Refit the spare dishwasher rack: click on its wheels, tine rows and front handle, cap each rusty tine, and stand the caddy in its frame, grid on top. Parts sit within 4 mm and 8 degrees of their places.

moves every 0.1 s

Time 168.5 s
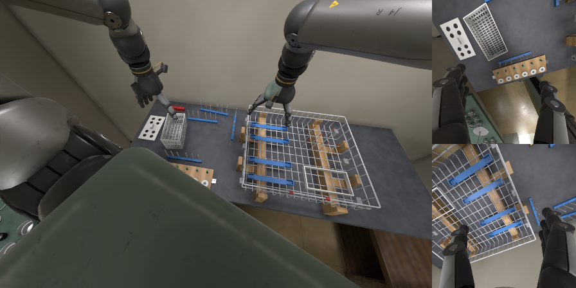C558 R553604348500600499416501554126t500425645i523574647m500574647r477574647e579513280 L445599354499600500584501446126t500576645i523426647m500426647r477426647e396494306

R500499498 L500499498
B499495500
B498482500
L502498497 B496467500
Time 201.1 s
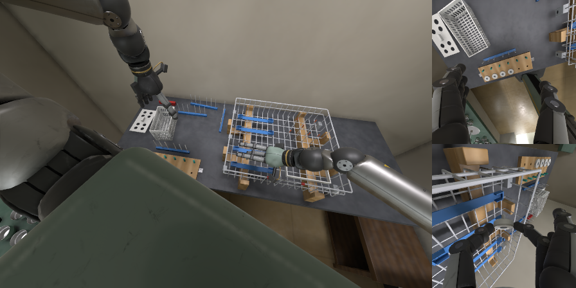C558 R540642322436568537428431503034t500473645i523589640m500524647r477589640e628577235 L445599355499600500584501446126t500576645i523426647m500426647r477426647e396494306

hold
Ri500504497r500501499
Ri500505496r500502498
hold
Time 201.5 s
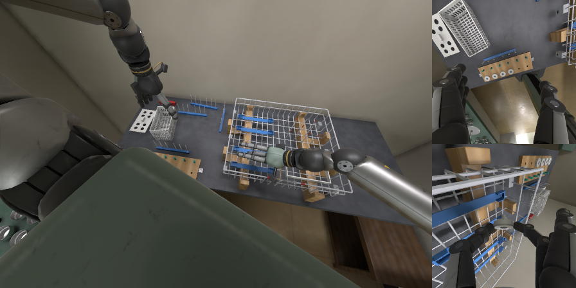C558 R541642322436568537428431503033t500473645i523593637m500524647r477590638e629578235 L445599355499600500584501446126t500576645i523426647m500426647r477426647e396494306

Ri500502498r500501499
R500499498i500499501
R499499498i500497502
hold
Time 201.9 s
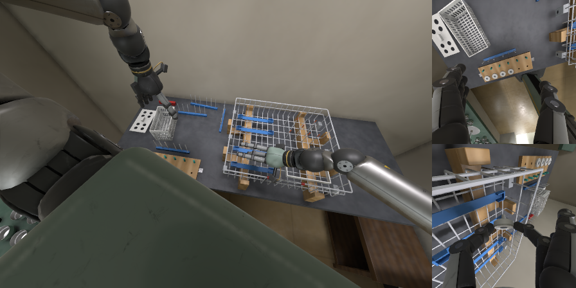C558 R540642322436568537428431503033t500473645i523593637m500524647r477591638e628578235 L445599355499600500584501446126t500576645i523426647m500426647r477426647e396494306

Ri500500499
Ri500499500
hold
B503497500
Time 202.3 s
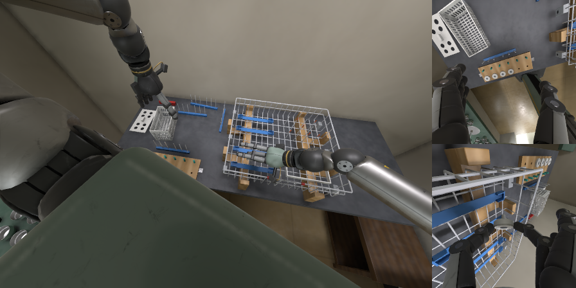C558 R540642322436568537428431503033t500473645i523591637m500524647r477591638e628578235 L445599355499600500584501446126t500576645i523426647m500426647r477426647e396494306

B512491499
B525482499
B537474499
B543469499
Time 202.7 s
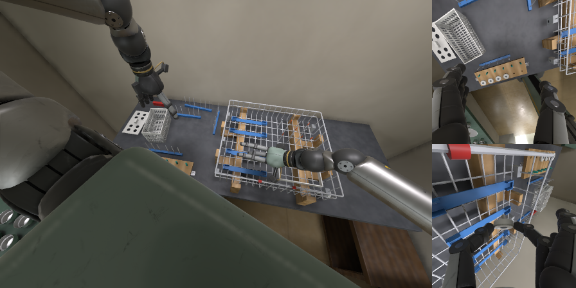C558 R542642322437568538428431503033t500473645i523591637m500524647r477591638e628578234 L446599355500600501584501446126t500576645i523426647m500426647r477426647e395494307

B544468499
B542470499
B533476500
B522484500
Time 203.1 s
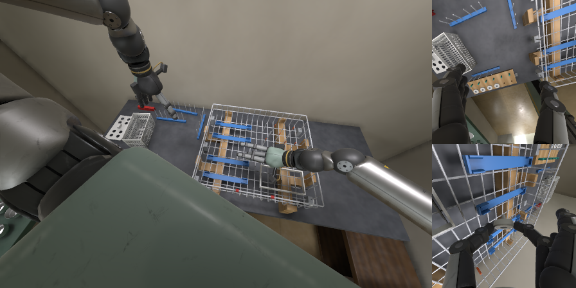C558 R539642321436567537428430503033t500473645i523591637m500524647r477591638e625578233 L444599354499600500584501446126t500576645i523426647m500426647r477426647e392494305

B509493500
hold
hold
hold
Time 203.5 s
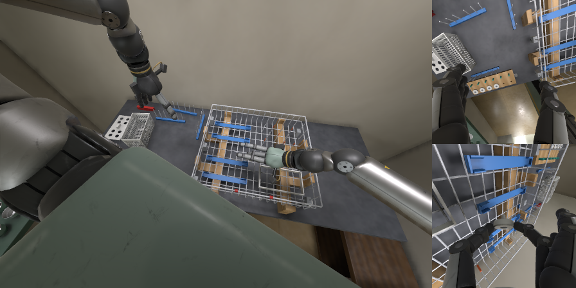C558 R540642322437568538428431503033t500473645i523591637m500524647r477591638e630578235 L445599354499600501584501446126t500576645i523426647m500426647r477426647e396494306

hold
hold
hold
hold
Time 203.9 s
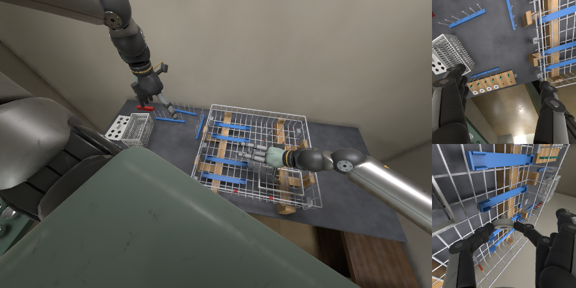C558 R540642322436567537428431503033t500473645i523591637m500524647r477591638e628578235 L445599355499600500584501446126t500576645i523426647m500426647r477426647e395494306

hold
hold
R514495499498503502500
R531490501495507504500
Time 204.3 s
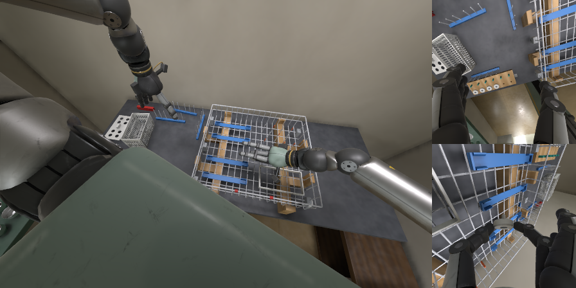C558 R545641322436567538430429507033t500473645i523591637m500524647r477591638e630577233 L445599355499600500584501446126t500576645i523426647m500426647r477426647e396494306

R546485501492510506500
R555483501490512508500
R561481501489513509500
R563481501488513510500
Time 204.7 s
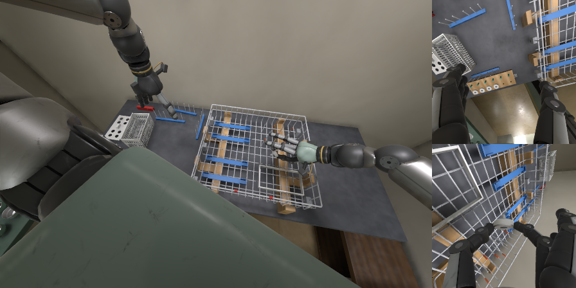C558 R569633323436565540442424531033t500473645i523591637m500524647r477591638e634572224 L445599355499600500584501446126t500576645i523426647m500426647r477426647e396494307

R562483501488513510500e507483489
R564484502488514509500
R564487502488514509500
R564491501488513509500
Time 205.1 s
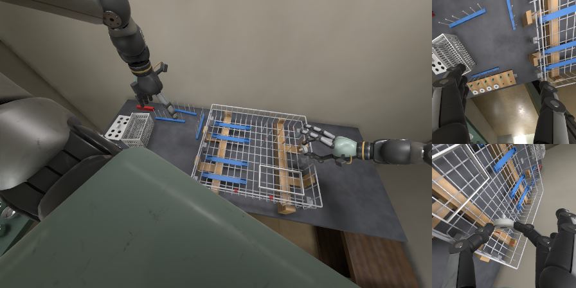C558 R597627324434563541463425555033t500473645i523591637m500524647r477591638e636565220 L445599355499600500584501446126t500576645i523426647m500426647r477426647e396494306

R564498501488513509500
R562508502488513509500
R549528501488513509500
R536546501488513509500
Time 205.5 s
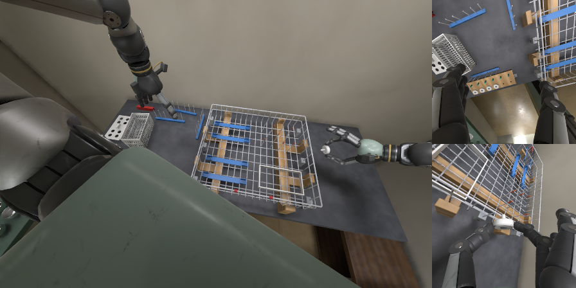C558 R621634326434561543487433573033t500473645i523591637m500524647r477591638e634564228 L445599355499600500584501446126t500576645i523426647m500426647r477426647e395494306

R519560499488513510500t500505499i500497502m500493498r500497502
R506563499488513509500t500504499m500494498
R499559498489511508500t500505499i500497502m500493498r500497502
R496550498491509507500i500497502m500492498r500497502
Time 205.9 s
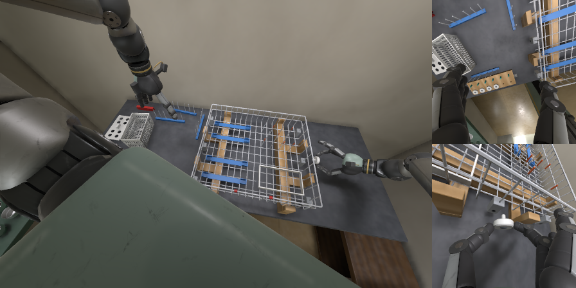C558 R624660326432559545509447584033t500473645i523589639m500524646r477589640e626576242 L444599355499600500584501446126t500576645i523426647m500426647r477426647e395494306

R495535499495506504500i500496502m500493498r500496502
R494520499498503501500t500504499i500499501m500495499r500499501
R496509499i500501499r500501499
R499502499i500503498r500503498
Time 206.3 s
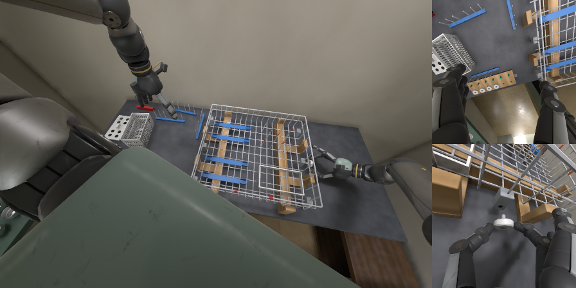C558 R623668326433558545514450585033t500473645i523587640m500524647r477587640e620583248 L445599355499600500584501446126t500576645i523426647m500426647r477426647e395494306

Ri500503498r500503498
hold
hold
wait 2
R498498498
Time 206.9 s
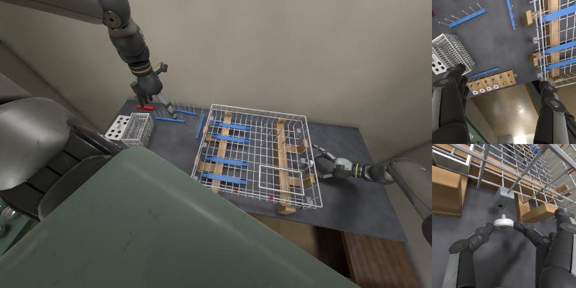C558 R623668326433559545514450585033t500473645i523590639m500524647r477590639e620583248 L445599355499600500584501446126t500576645i523426647m500426647r477426647e395494306

hold
hold
hold
R495499498
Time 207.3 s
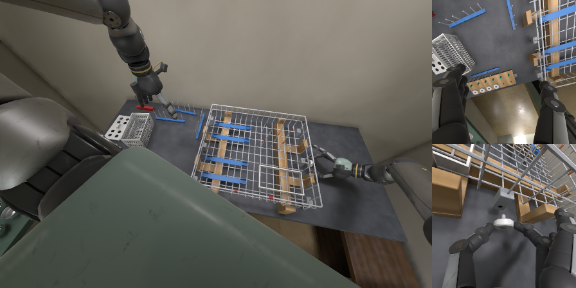C558 R623668326433559545514450585033t500473645i523590639m500524647r477590639e620582247 L445599355499600500584501446126t500576645i523426647m500426647r477426647e395494306

R491499497500499500500
R490499496
R490499496500499500500
hold
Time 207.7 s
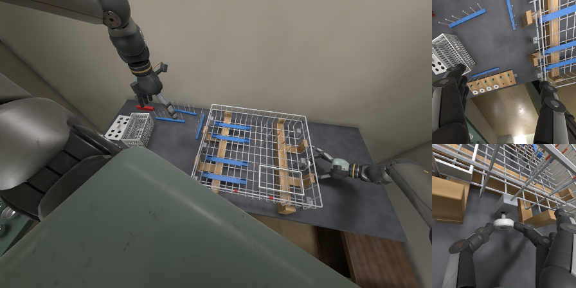C558 R619668325432559544513450586033t500473645i523590639m500524647r477590639e622583244 L445599355499600500584501446126t500576645i523426647m500426647r477426647e395494306

R498498498
hold
hold
R499499499
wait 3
R499500499
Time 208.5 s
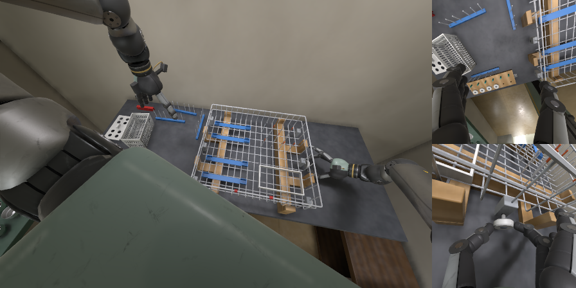C558 R619668325432559544513450586033t500473645i523590639m500524647r477590639e622583243 L445599355499600500584501446126t500576645i523426647m500426647r477426647e395494306

R498501500
R496500500
R495499499
R495499499
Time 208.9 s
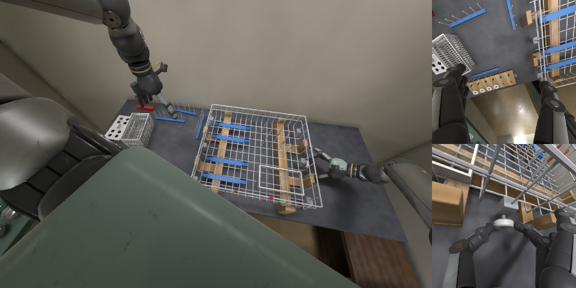C558 R618668326432559544513450586033t500473645i523590639m500524647r477590639e622584243 L445599355499600500584501446126t500576645i523426647m500426647r477426647e396494306

R495499499500500501500
R495499499
R495499499
R495499499
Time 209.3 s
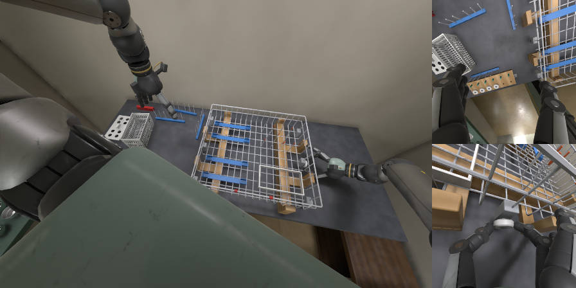C558 R616668326432558544513450586033t500473645i523590639m500524647r477590639e622584243 L445599355499600500584501446126t500576645i523426647m500426647r477426647e396494306

R495498500
hold
R498499499
Ri500499501m500493498
Rt500505499i500498502m500492498r500498501
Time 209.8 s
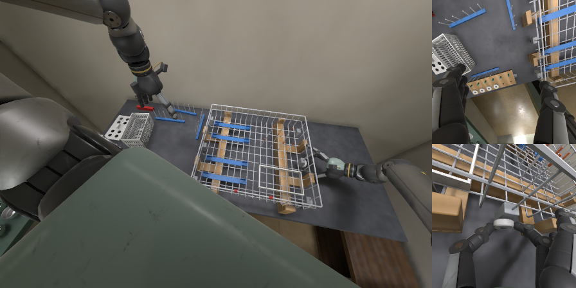C558 R615668326432558544513450586033t500473645i523590639m500524646r477589639e622584242 L445599355499600500584501446126t500576645i523426647m500426647r477426647e395494306

Rt500504499m500494498
Rt500501500i500499500m500498500r500499500
Rt500499500m500501500r500501499
hold
Rt500499500i500501500m500501500
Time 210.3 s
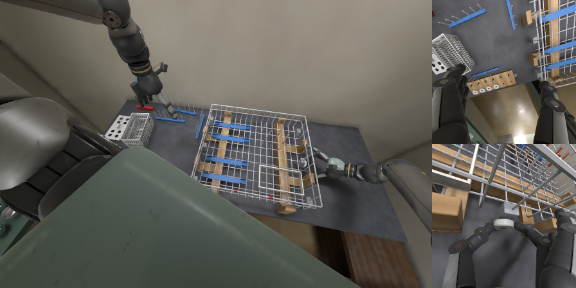C558 R615668326432558544513450586036t500472645i523590638m500526647r477589639e622584242 L445599355499600500584501446126t500576645i523426647m500426647r477426647e395494306

Rt500499500m500501500r500501500
Rt500496500m500504500
Rt500493500i500503498m500507500r500504497
Rt500495500i500508494m500506500r500508494
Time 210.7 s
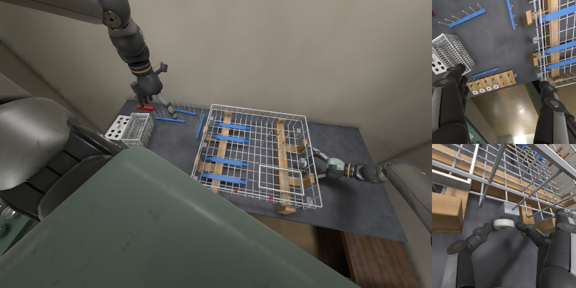C558 R615668326432558544513450586044t500468645i523591638m500530647r477591638e622585242 L444599355499600500584501446126t500576645i523426647m500426647r477426647e395494306

Ri500510492r500510493
Ri500511491m500501500r500509494
Rr500506496
Ri500503497
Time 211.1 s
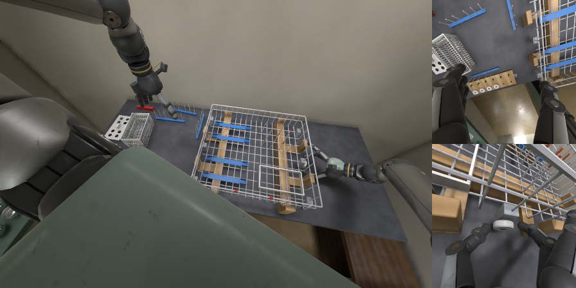C558 R615668326432558544513450586048t500467645i523603629m500532647r477601630e622584242 L445599355499600500584501446126t500576645i523426647m500426647r477426647e396494306

R505500497
R510500496t500502500m500498500r500501499
R512501497t500502499
R511501499t500506499i500498502m500492499r500498502
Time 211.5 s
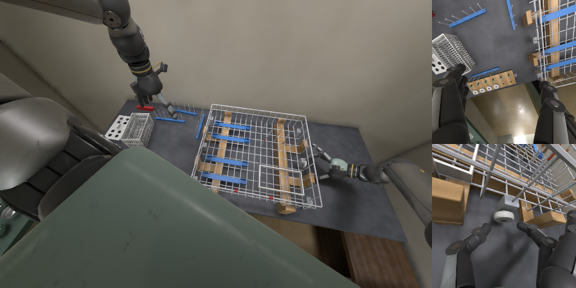C558 R619669325432558544513450586045t500468645i523602629m500531647r477602630e621584245 L445599355499600500584501446126t500576645i523426647m500426647r477426647e395494306

R506499499t500502500i500501500m500498500r500500499
R502498499t500504499i500499501m500495499r500499501
Rt500499500i500501499m500502500r500501499
Rt500501500m500499500
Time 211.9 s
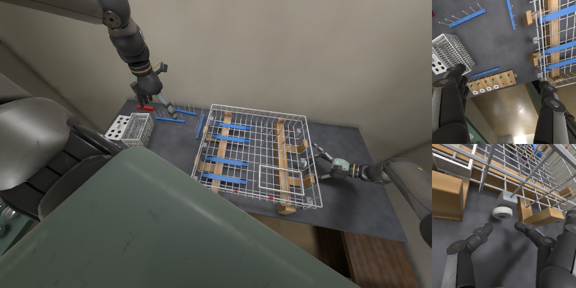C558 R621669326432558544513450586039t500470644i523602630m500527646r477600631e619583248 L445599355499600500584501446126t500576645i523426647m500426647r477426647e395494306

Rt500504501i500501499m500496501
Rt500508500m500492500
Rt500511500m500489500
Rt500512500m500489500
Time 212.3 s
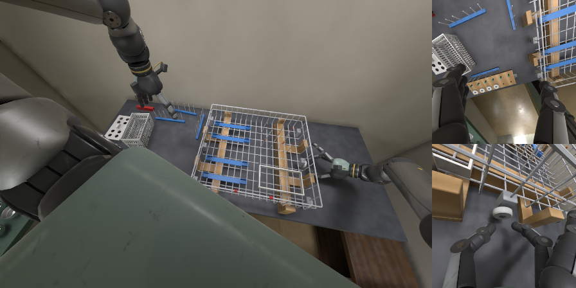C558 R620669326432558544513450586024t500478645i523602629m500519646r477601631e619583248 L445599355499600500584501446126t500576645i523426647m500426647r477426647e395494306

Rt500503499i500499501m500496499r500501499
Rt500501500i500501500m500499500r500502498
Rt500501500m500498500
Rt500499500m500501500r500502498
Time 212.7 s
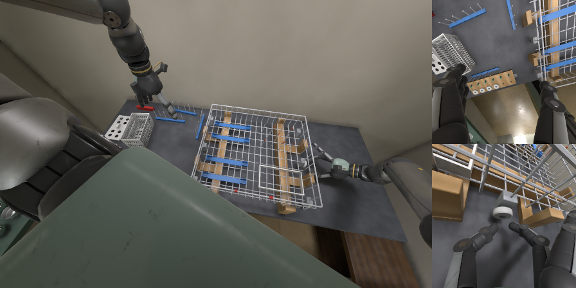C558 R620669326432558544513450586017t500481645i523603629m500516646r477601631e619583248 L445599355499600500584501446126t500576645i523426647m500426647r477426647e395494306

Rt500503499i500498502m500495498r500501499
Rt500501500i500500499m500499500r500502498
Rt500504501i500501499m500498501
Rt500501500i500501499m500499500r500502498
Rt500505498i500499501m500492497r500499500
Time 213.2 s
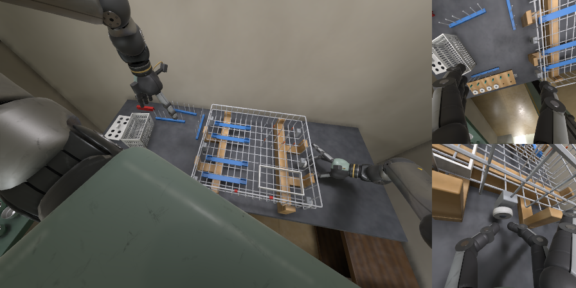C558 R620669326432558544513450586012t500483645i523600631m500513646r477600632e619583248 L445599355499600500584501446126t500576645i523426647m500426647r477426647e395494306

R498499498t500502500i500502498m500499500r500503497
R496499499t500502500m500498500r500503497
R494498499t500504499i500500499m500496499r500502498
R492498500t500499501i500503497m500502501r500505496
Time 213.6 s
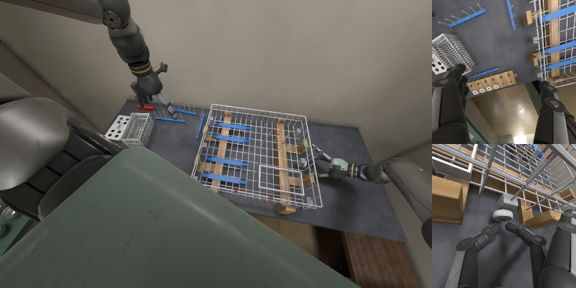C558 R619669326432558544513450586005t500487644i523598633m500509645r477597634e620583247 L445599355499600500584501446126t500576645i523426647m500426647r477426647e395494306

R492499500t500499501r500504496
R491499500r500504497
R489499500i500503498r500504496
R486499501m500503501
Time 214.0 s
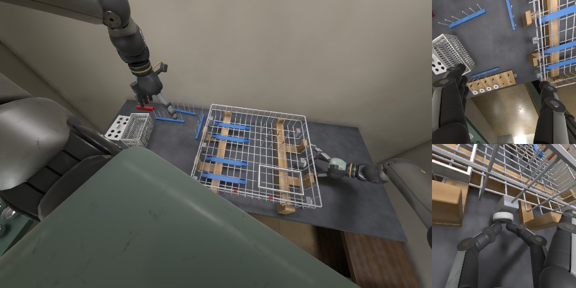C558 R617669326433559545513450586006t500487644i523600632m500511646r477600631e620584244 L444599355499600500584501446126t500576645i523426647m500426647r477426647e395494306

R483499502i500504496
R483498502t500497502i500503498
Rt500496502m500503502
hold
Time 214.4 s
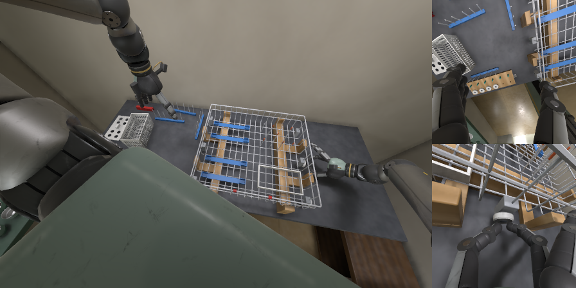C558 R616669326433559545513450586006t500488644i523603629m500512645r477603629e621584242 L444599354499600500584501446126t500576645i523426647m500426647r477426647e394494306

Rt500495502m500504502
R483498502
R481498503t500494503m500504503
R479498503m500505503
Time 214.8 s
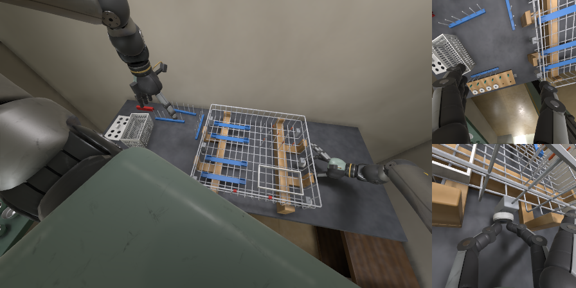C558 R616669326434560545513450586006t500487644i523601630m500512646r477603629e621584241 L444599354499600500584501446126t500576645i523426647m500426647r477426647e394494306

R477498504t500493503
R475499504
Rt500492503m500506503
hold
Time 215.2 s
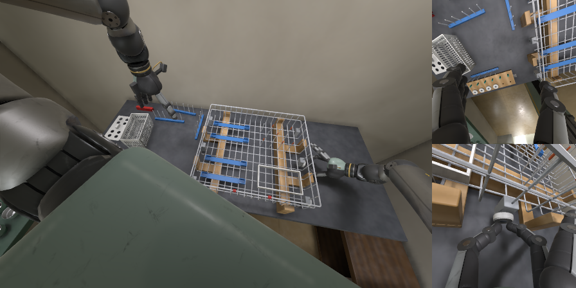C558 R615669326434560545513450586006t500487644i523601630m500512646r477603629e621585240 L444599355499600500584501446126t500576645i523426647m500426647r477426647e393494306

hold
R489499501t500488503m500510503
R500500499t500483503m500515503
R505499499t500478502m500520502
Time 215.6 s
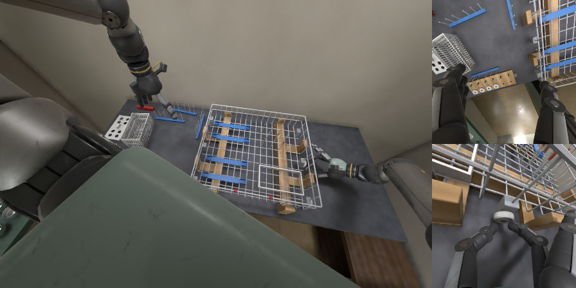C558 R618669326432558544513450586023t500478647i523601630m500518648r477603629e621584244 L444599355499600500584501446126t500576645i523426647m500426647r477426647e395494306

R508496499501499500500t500490500m500520502
R511488497502498499500t500499498m500506499
R512475496503496497500t500505498m500496498
R508459496507492494500m500492498
